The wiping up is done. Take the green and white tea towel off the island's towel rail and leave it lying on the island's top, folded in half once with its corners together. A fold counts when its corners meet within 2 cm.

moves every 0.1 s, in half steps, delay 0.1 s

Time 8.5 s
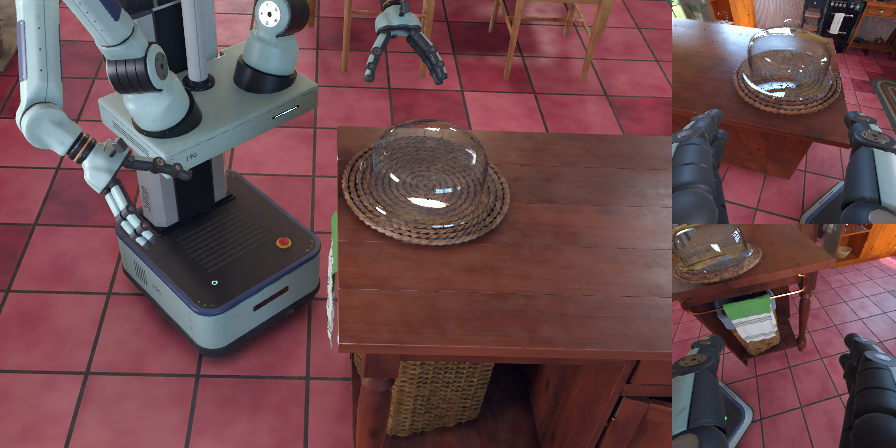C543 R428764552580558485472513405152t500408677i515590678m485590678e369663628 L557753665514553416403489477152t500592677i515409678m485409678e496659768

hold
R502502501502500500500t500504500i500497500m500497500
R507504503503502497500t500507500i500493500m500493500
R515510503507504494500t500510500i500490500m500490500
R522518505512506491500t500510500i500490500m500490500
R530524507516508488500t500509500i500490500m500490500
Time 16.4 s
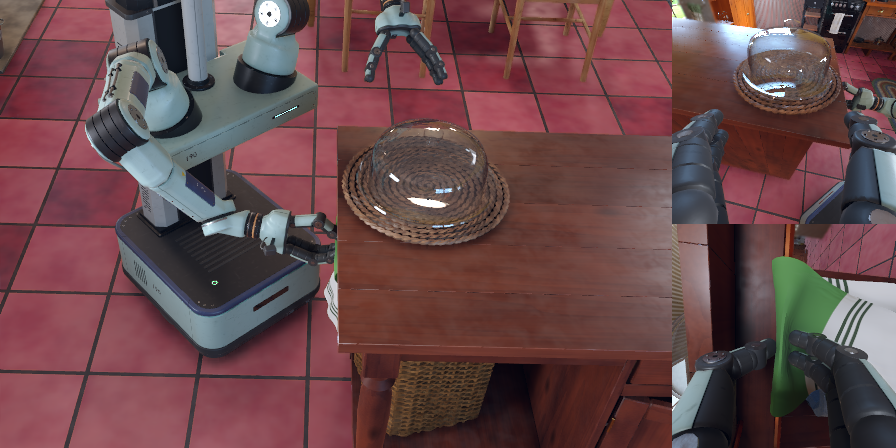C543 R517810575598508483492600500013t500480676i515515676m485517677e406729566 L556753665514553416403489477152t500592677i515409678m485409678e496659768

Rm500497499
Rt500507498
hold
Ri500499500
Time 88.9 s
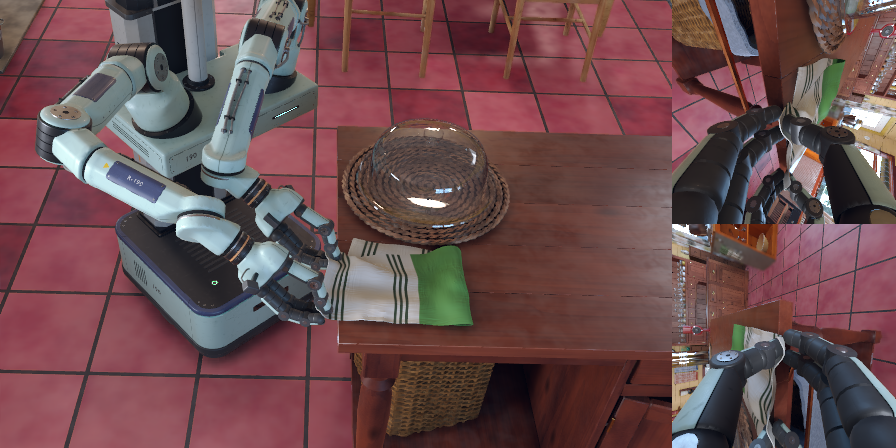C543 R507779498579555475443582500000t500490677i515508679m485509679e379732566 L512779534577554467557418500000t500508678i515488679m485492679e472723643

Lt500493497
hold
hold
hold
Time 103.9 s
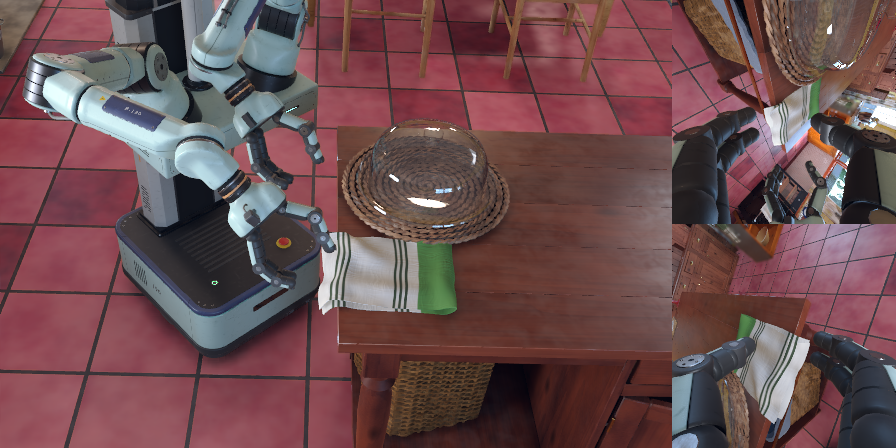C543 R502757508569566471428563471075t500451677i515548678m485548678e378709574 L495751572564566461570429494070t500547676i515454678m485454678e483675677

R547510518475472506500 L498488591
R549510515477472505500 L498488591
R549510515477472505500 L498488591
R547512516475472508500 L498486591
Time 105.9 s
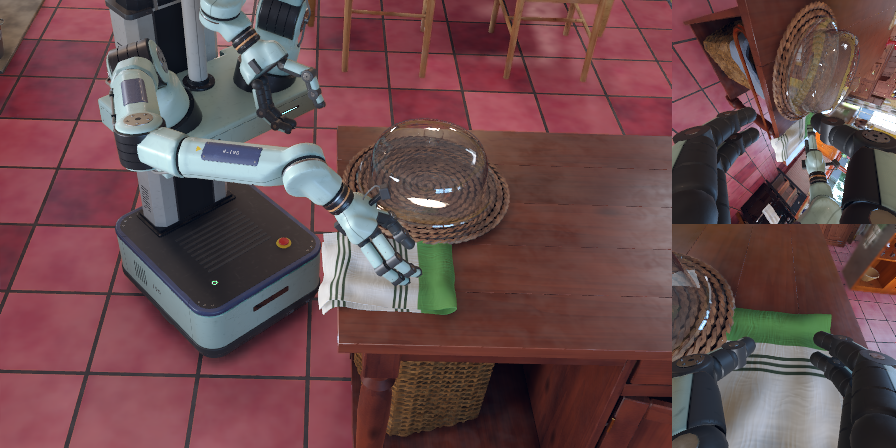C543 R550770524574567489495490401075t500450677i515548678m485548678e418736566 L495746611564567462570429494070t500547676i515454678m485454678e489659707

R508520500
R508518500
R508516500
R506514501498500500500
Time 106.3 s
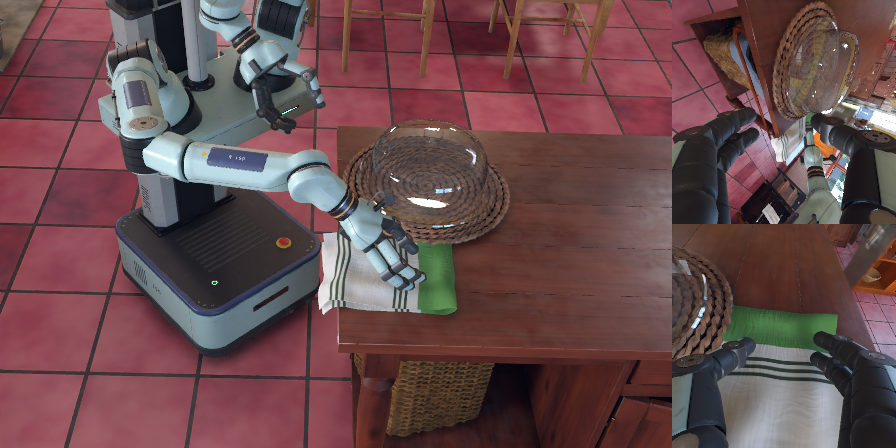C543 R552774525574567489495489401075t500450677i515548678m485548678e420738566 L495746611564567462570429494070t500547676i515454678m485454678e489659707

R506510501
hold
R500502500
hold
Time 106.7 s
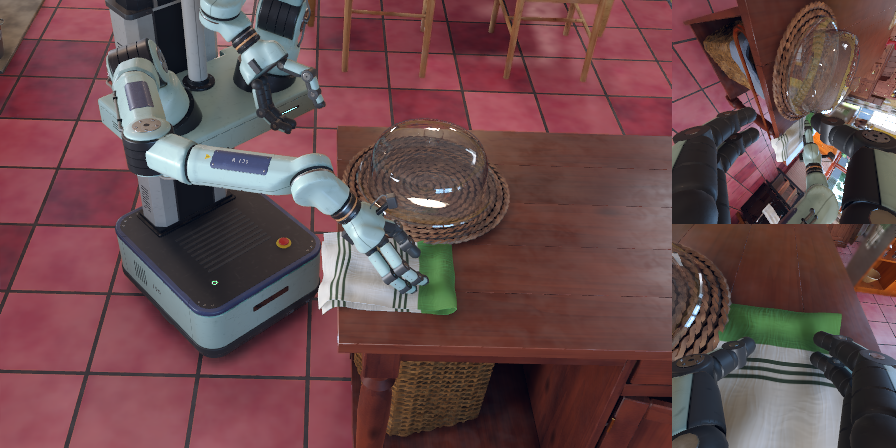C543 R554776525574567489495489401075t500451677i515548678m485548678e421739566 L495745611564567462570429494070t500547676i515454678m485454678e489659707

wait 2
R500502500
R502504500498500500500
R504504499t500499500
R505504497
R511504493
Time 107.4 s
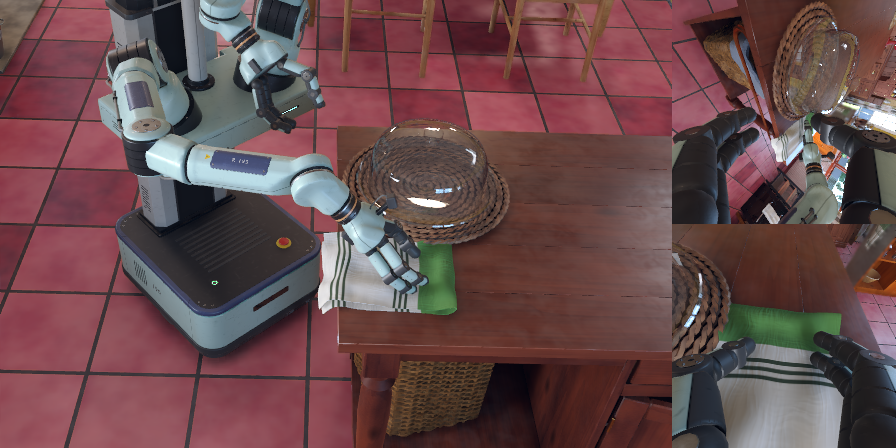C543 R554776525574567489495488401075t500450676i515548678m485548678e421739566 L495745611564567462570429494070t500547676i515454678m485454678e489659707

R517504492
R518504490
R518504490
R520504489
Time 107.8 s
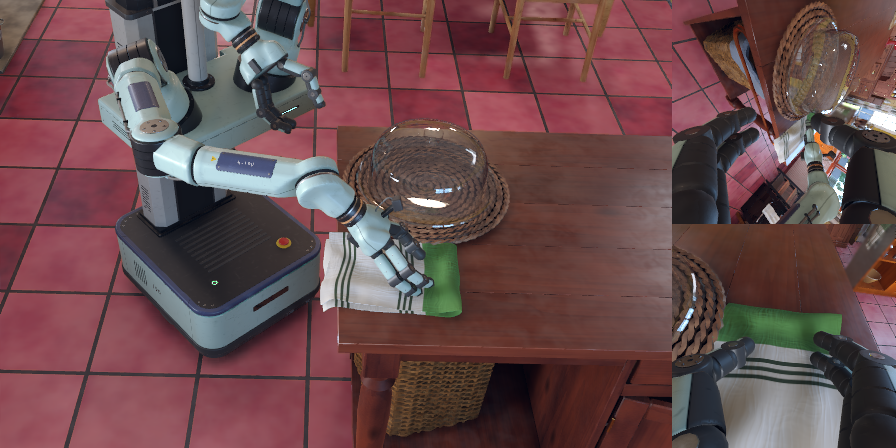C543 R556776523574567489495489401076t500450676i515548678m485548678e425740567 L495745611564567462570429494070t500547676i515454678m485454678e489659707

R522504491m500501500
R525504492t500501500
R527504492
R527504494
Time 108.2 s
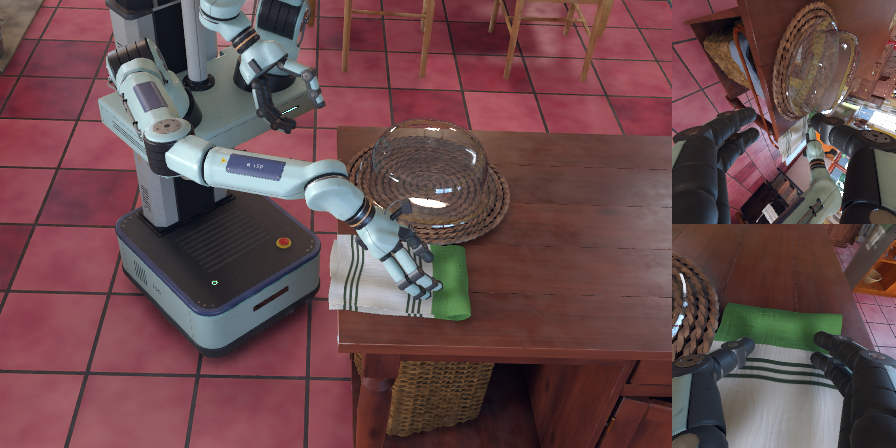C543 R561776521574567489495489401076t500450676i515548678m485548678e431741569 L495745611564567462570429494070t500547676i515454678m485454678e489659707

R528504496
R530504495t500500501
R530504495t500500501
R528504496
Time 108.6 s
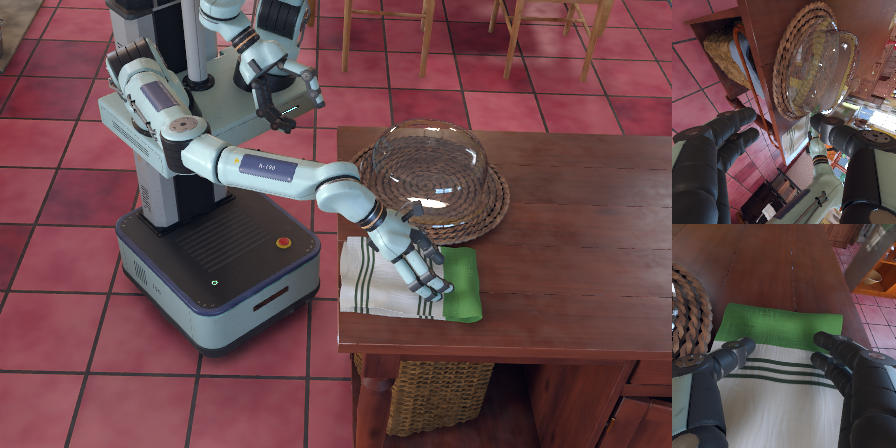C543 R566776520574567489495489401075t500450677i515548678m485549678e439742573 L495745611564567462570429494070t500547676i515454678m485454678e489659707

R526504496
R522504497
R516504498
hold
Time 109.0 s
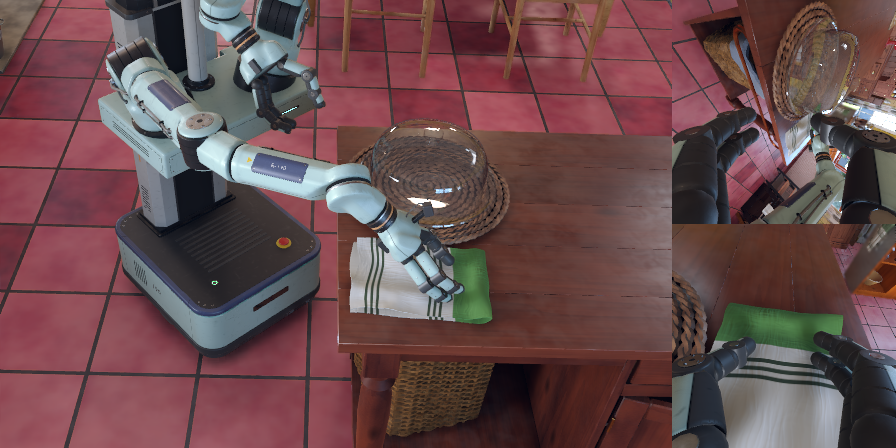C543 R571776520574567489496489401075t500451677i515548678m485549678e447742577 L495745611564567462570429494070t500547676i515454678m485454678e489659707

hold
Rt500499500
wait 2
R501498498
R501492498
R502486500t500499499
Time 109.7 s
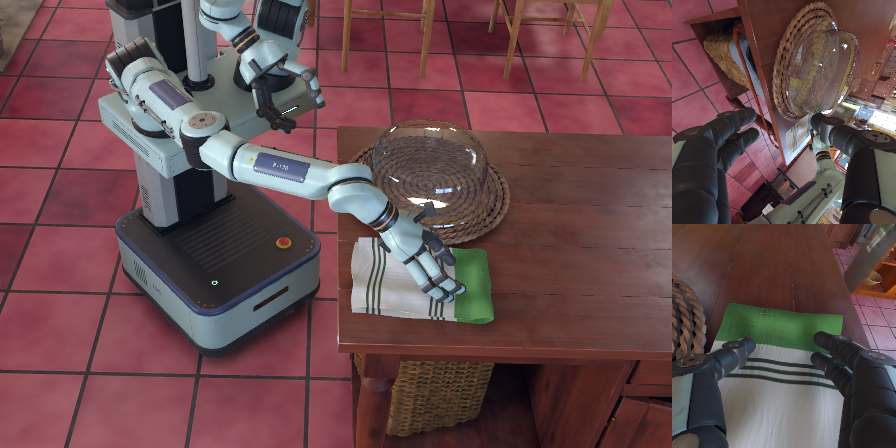C543 R571775520574567489495489401076t500450677i515548678m485549678e448742578 L495745611564567462570429494070t500547676i515454678m485454678e489659707

R500480500
R496472499t500500499
R492464500t500499500i500502500m500502500
R484458500t500495500i500506500m500505500
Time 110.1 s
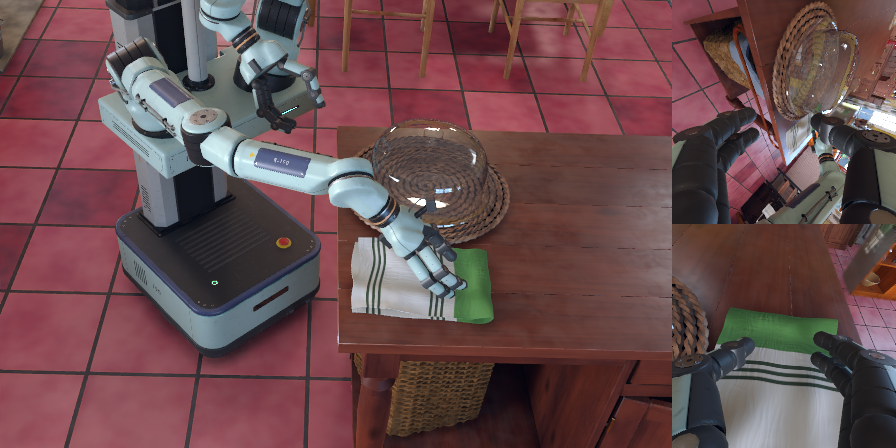C543 R571772520574567488495488401076t500450676i515548678m485549678e449740578 L495745611564567462570429494070t500547676i515454678m485454678e489659707

R473458500t500492500i500509500m500508500
R453470503t500490500i500511500m500510500
R437484504m500508500
R423492504
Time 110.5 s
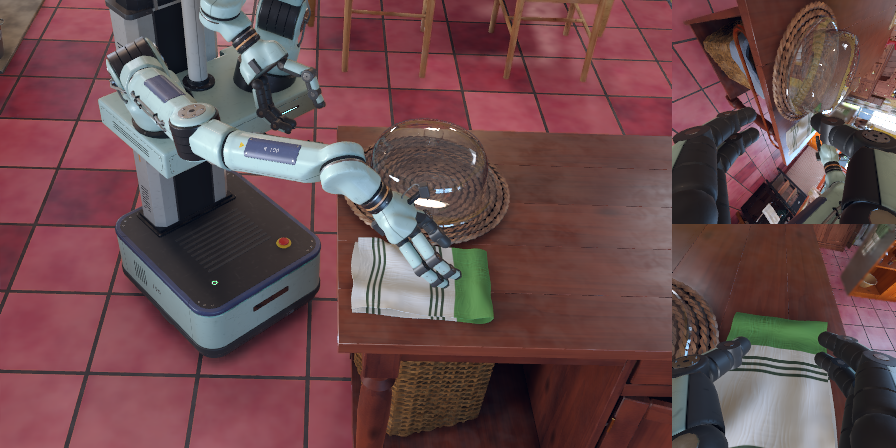C543 R566764520573567488495488401091t500443676i515556678m485556678e441736575 L495746611564567462570429494070t500547676i515454678m485454678e489659707

R413494504
R405494506
R399494505
R399492505
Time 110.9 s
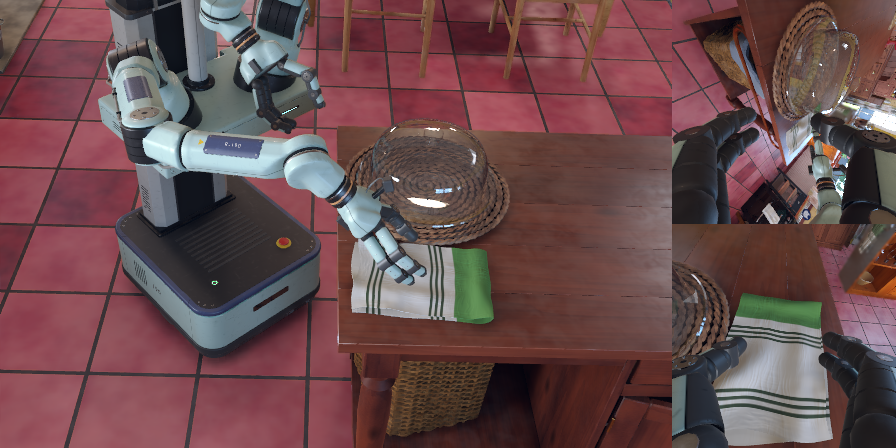C543 R548762521573567487494487401099t500439676i515560678m485560678e418733567 L495746611564567462570429494070t500547676i515454678m485454678e489659707

R400492505
R401494507
R401494507e402498500
R400492505
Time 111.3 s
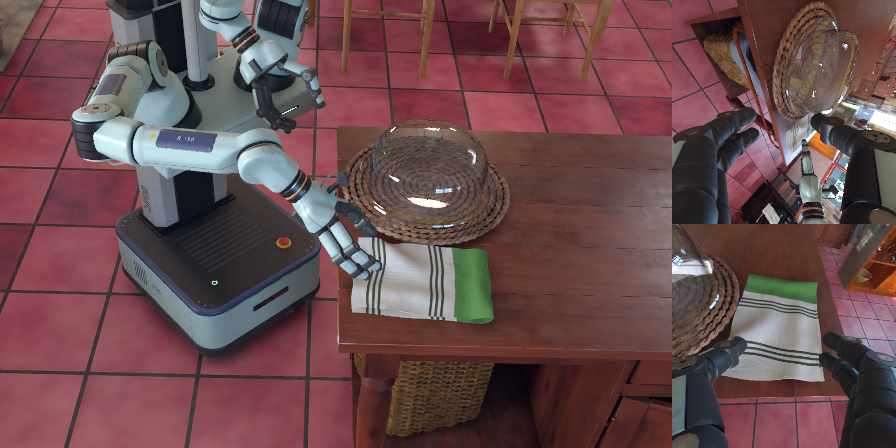C543 R527761522574567487494487401099t500439676i515560678m485560678e395729565 L495746611564567462570429494070t500547676i515454678m485454678e489659707

R400494505
R402494504
R405494506
R413492504
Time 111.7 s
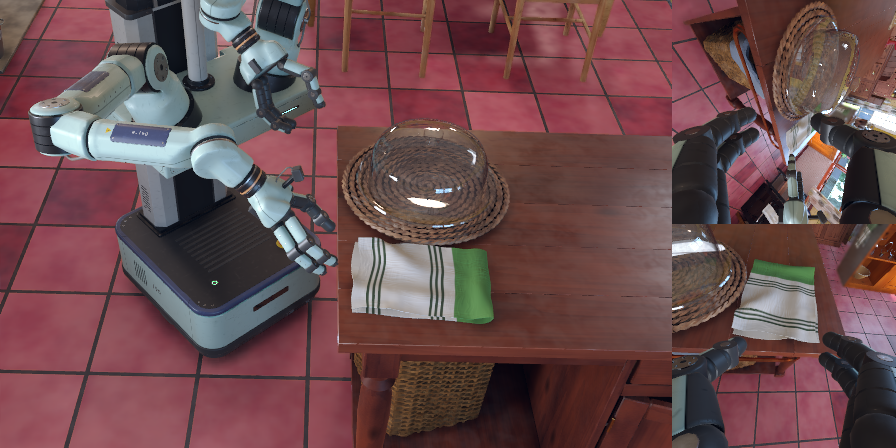C543 R507760524574567488495488401099t500439676i515560678m485560678e375728567 L495746611564567462570429494070t500547676i515454678m485454678e489659707

R435494503
R459496501
hold
R496498499
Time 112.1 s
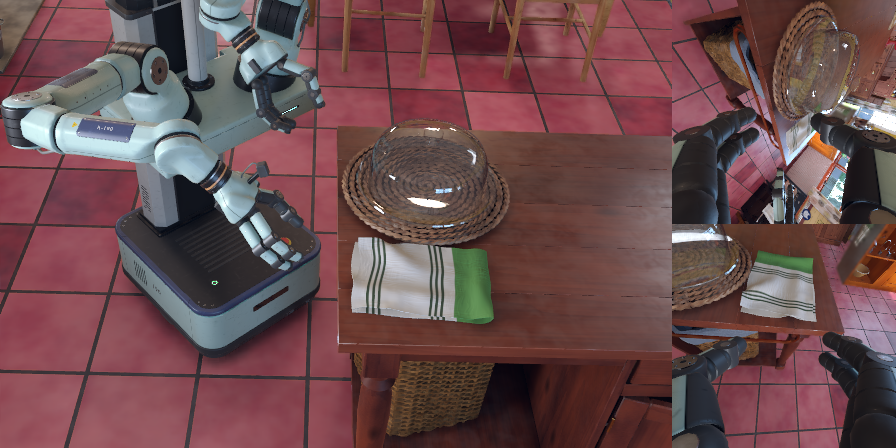C543 R493759524573567488495488401099t500439676i515560678m485560678e363728571 L495746611564567462570429494070t500547676i515454678m485454678e489659707

hold
hold
hold
hold
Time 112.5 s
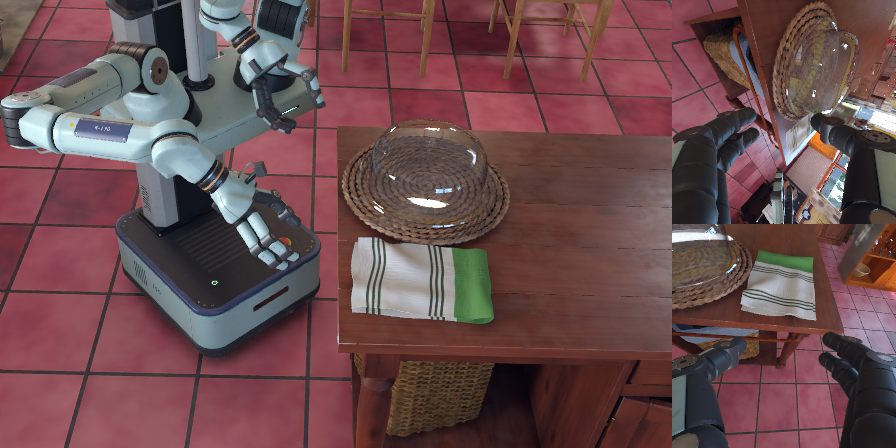C543 R492759524573567488495488401099t500439676i515560678m485560678e362728571 L495746611564567462570429494070t500547676i515454678m485454678e489659707

hold
hold
hold
hold
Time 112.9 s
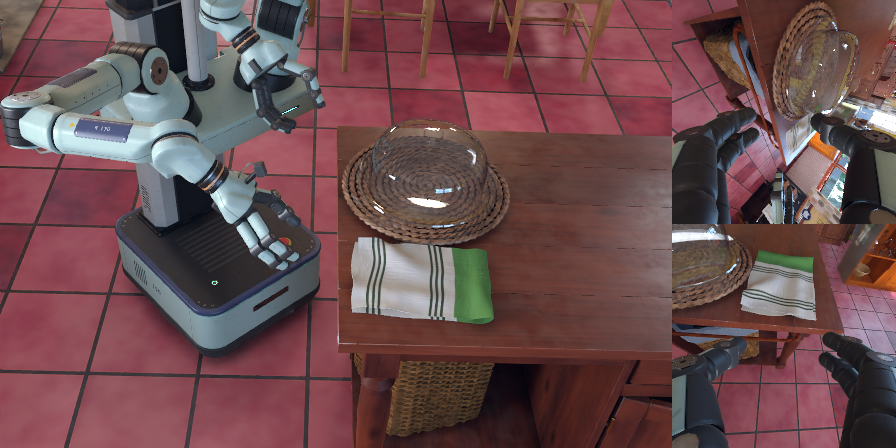C543 R492759524573567488495488401099t500439676i515560678m485560678e362728571 L495746611564567462570429494070t500547676i515454678m485454678e489659707

hold
hold
hold
hold
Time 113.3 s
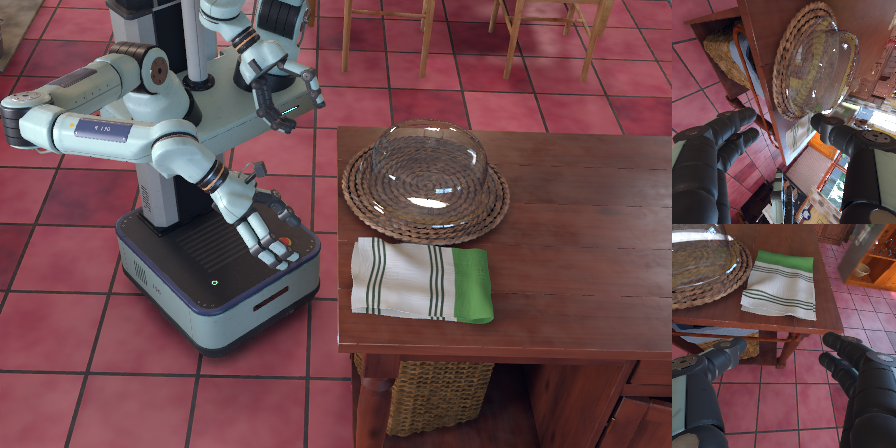C543 R492759524573567488495488401099t500439676i515560678m485560678e362728571 L495746611564567462570429494070t500547676i515454678m485454678e489659707

done
